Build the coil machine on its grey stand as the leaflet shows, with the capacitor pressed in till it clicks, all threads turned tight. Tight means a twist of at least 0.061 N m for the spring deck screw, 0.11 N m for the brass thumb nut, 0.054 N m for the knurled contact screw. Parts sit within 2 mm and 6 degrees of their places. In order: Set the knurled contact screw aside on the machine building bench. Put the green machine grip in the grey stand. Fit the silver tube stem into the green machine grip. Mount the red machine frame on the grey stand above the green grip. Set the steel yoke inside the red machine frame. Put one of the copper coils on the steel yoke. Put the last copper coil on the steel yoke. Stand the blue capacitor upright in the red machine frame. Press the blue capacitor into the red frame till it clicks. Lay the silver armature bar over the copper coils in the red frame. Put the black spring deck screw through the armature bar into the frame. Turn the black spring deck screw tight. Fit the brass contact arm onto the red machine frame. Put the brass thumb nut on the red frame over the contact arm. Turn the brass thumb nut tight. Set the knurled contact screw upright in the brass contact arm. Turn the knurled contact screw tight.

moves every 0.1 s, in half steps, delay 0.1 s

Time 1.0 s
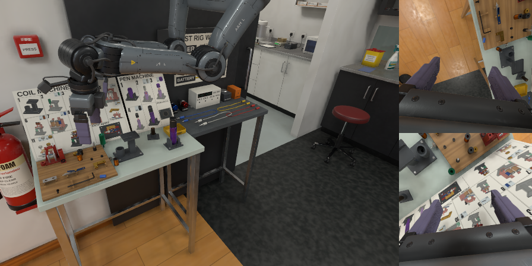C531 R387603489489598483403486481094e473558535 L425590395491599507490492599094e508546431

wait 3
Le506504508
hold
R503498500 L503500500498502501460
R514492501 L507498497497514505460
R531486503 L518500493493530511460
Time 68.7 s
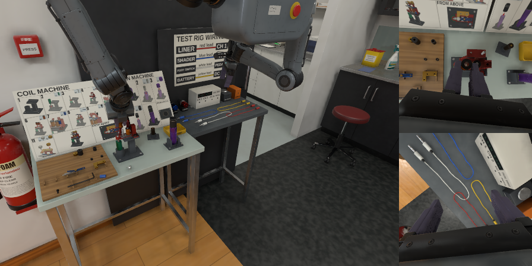C531 R542609577483598511483486598094e605577504 L424618460478583551592500539018e418491401

L500508503
L500504500
L499500498500500500500
hold
L500500500
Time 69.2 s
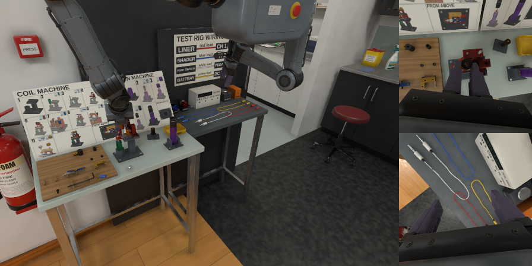C531 R542609577483598511483486598094e605577504 L424620461481582554595500533018e419493399

hold
L500500503
L500500503
L501502502
L500506500
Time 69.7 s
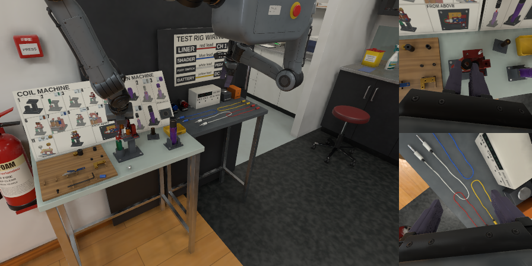C531 R542609577483598511483486598094e605577504 L424620461481582554594500533018e419494399

L500512500
L500516500
L500516500
L500516500
L500516500
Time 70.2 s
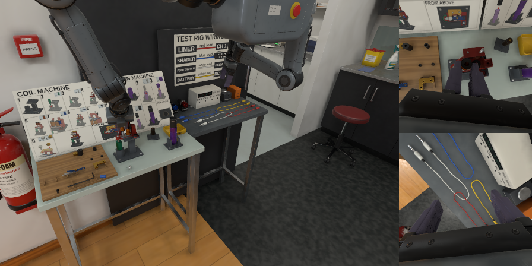C531 R542609577483598511483486598094e605577504 L425624461481582554594500533018e421498395

L500514500
L500508500
hold
hold
L500500500500502500510
L500500500500502500505
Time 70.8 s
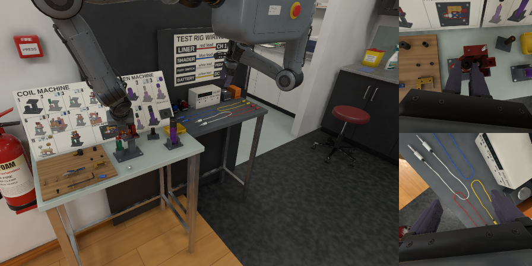C531 R542609577483598511483486598094e605577504 L424626461481582554594500533018e423502393

hold
hold
hold
hold
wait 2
L502490493
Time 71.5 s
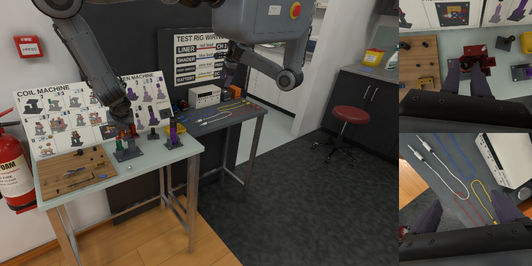C531 R542609577483598511483486598094e605577504 L424626461482582554595500532023e423501393

L505478483500496500503
L503474469497486497500
L502482455493472495500
L493510444489448493500
L487540433488428492500
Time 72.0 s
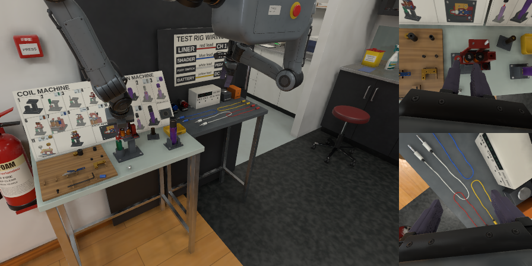C531 R542609577483598511483486598094e605577504 L425622455477584550590499543023e419494399

L485554430491416495500
L482558427493410498500
L482558427497410505500e549576452
L482558427499412511500e555584460
L480558434501422514500e563586464
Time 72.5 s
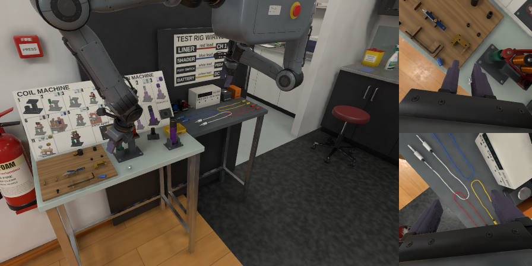C531 R542609577483598511483486598094e605577504 L420636435454587515533501594026e429509387

L479554445501438514500
L483542463500462510500
L485526484502482506500
L491512495
hold
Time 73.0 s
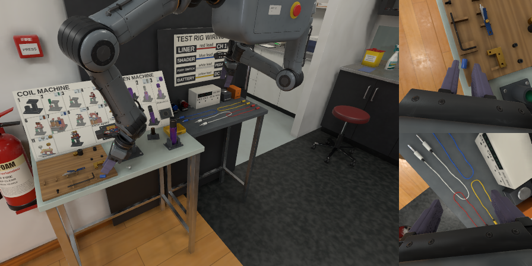C531 R542609577483598511483486598094e605577504 L416649422444582491484500599026e442527381

hold
L498502501498500501500
L497506500
L493512498500498503500
L487518497498498504500
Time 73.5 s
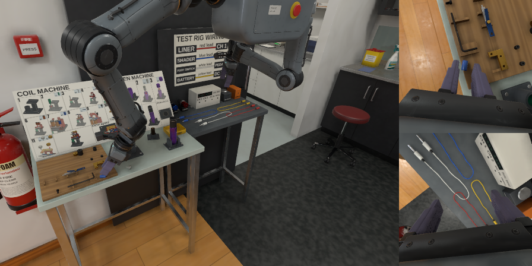C531 R542609577483598511483486598094e605577504 L415650422443581490483500599026e443528381

L486522499
L486520499
L489516496
L492510499
hold
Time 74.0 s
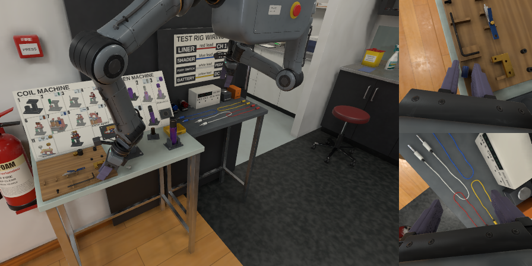C531 R542609577483598511483486598094e605577504 L411655421442580489482501598026e445533383

hold
L500500500501500502473
hold
hold
hold
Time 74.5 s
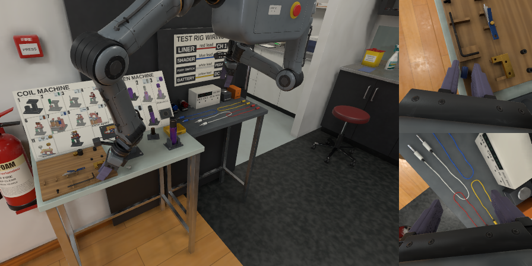C531 R542609577483598511483486598094e605577504 L411655422441580489482500598026e446534383

hold
hold
hold
hold
L501488502
L505478506499500498500
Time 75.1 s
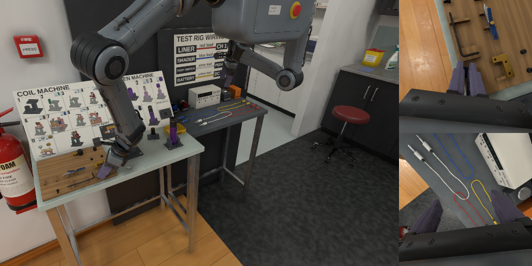C531 R542609577483598511483486598094e605577504 L411655422441580489482500598011e446534383

L512478521500502497500
L516486536502502496500
L515504531500502497500
L511522520
L506522508
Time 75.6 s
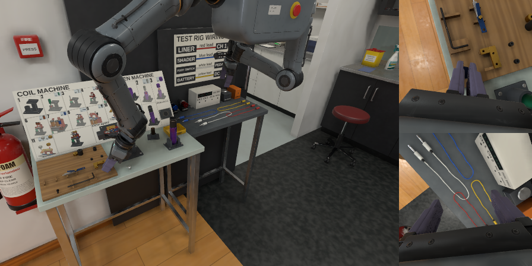C531 R542609577483598511483486598094e605577504 L414653428443582490484500599011e444533383

L501514502
L497506500502500499500
hold
hold
hold
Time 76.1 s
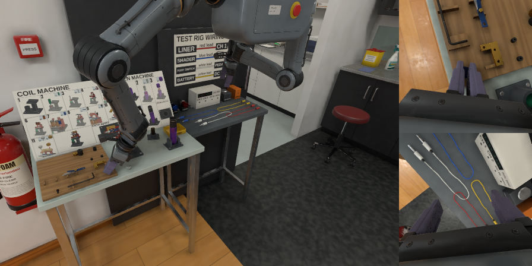C531 R542609577483598511483486598094e605577504 L415655429443582491484500599011e446536384

L502500499500500500511
hold
L500500500
hold
hold
hold
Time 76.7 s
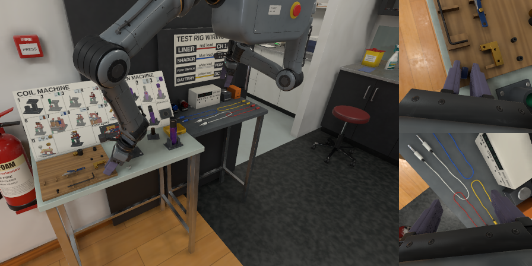C531 R542609577483598511483486598094e605577504 L415655429443582491484500599022e446536384

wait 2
L506492501
L511480501499500498504
L517470502499500493500
L515464503501500486500
L505476503505500475500
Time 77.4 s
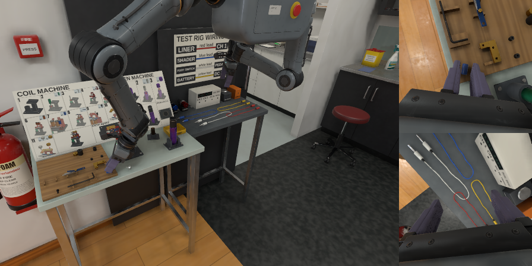C531 R542609577483598511483486598094e605577504 L417651429445583491484500599022e444532383

L496490501506500467500
L490496498506500459500
L485502497508500450500
L483504495507500442500
L486502496507500451500
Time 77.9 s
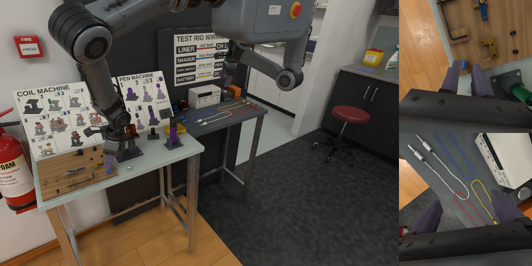C531 R542609577483598511483486598094e605577504 L416648429476597497485500599026e438521382

L490502498505498465500
L497504500502498480500
hold
L500502500
hold
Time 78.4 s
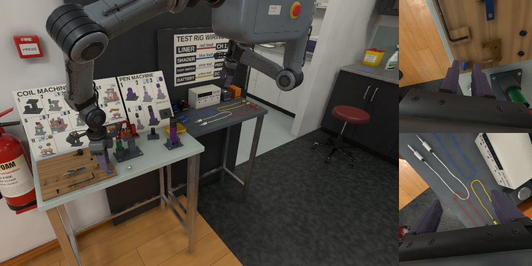C531 R542609577483598511483486598094e605577504 L414649429503600500484500599026e435522386

hold
L500502500
L500508500
L500514500
L500526500502498499500
L502534499
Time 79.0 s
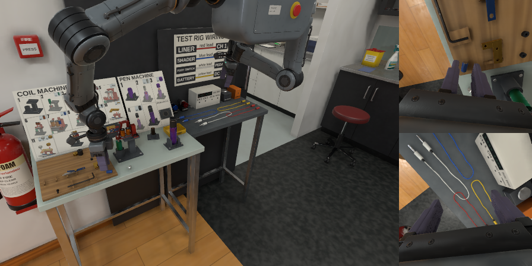C531 R542609577483598511483486598094e605577504 L414651429503600500484500599026e436524386

L503528500500498497500
L501518502
L498508501500500500500
hold
hold
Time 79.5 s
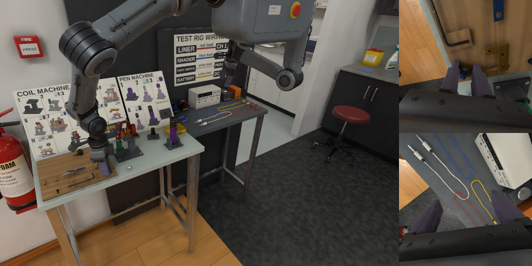C531 R542609577483598511483486598094e605577504 L414657429505600501483500598026e438531388

L500500500500500500474
hold
hold
hold
hold
hold
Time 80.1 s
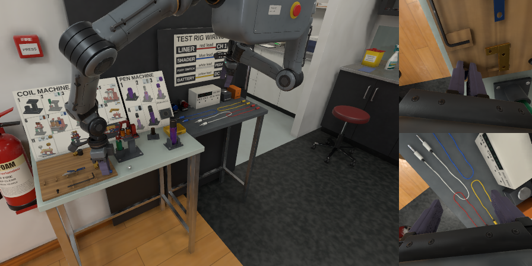C531 R542609577483598511483486598094e605577504 L414657429505600501483500598011e438531388

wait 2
L500490500501502502500
L500478503504504502500
L504464512514514504500
L512454524528526509500
L522458536540538514500e493430472
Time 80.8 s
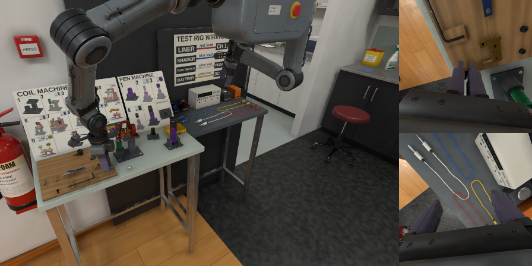C531 R542609577483598511483486598094e605577504 L415650431501599511494489599011e435520384

L526466548549546522500
L529470551552548530500
L526468548552548535500
L526468548551544541500
L526468548549542545500
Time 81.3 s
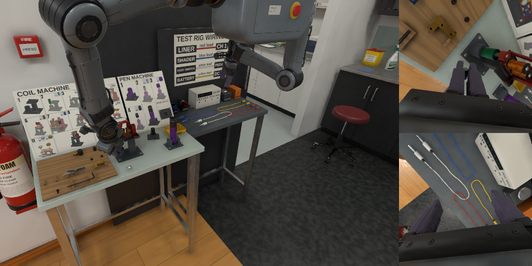C531 R542609577483598511483486598094e605577504 L422641444491585552540455580011e438513378

L528466547546538550500
L527464545547534555500
L525464544547528557500
L528464544544524560500
L530464543542520561500
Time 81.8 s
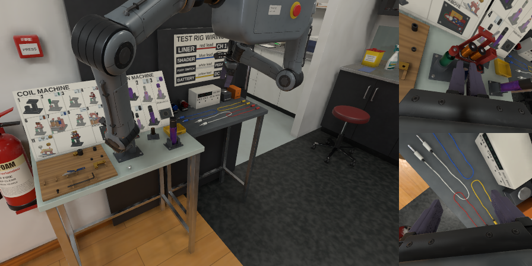C531 R542609577483598511483486598094e605577504 L430631456480546587583461540011e454525372

L527468540542514561500
L524482532536508553500
L521498526527504543500
L513510516516502526500
L503514507506500511500
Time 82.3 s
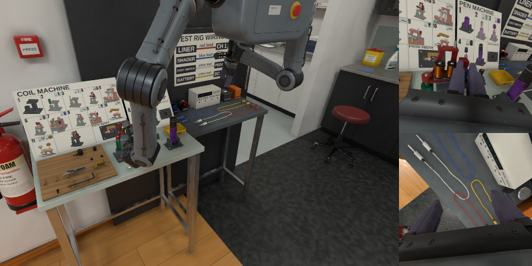C531 R542609577483598511483486598094e605577504 L436626465476505597597498524011e469545377

hold
L500502500
hold
hold
hold
L497500500
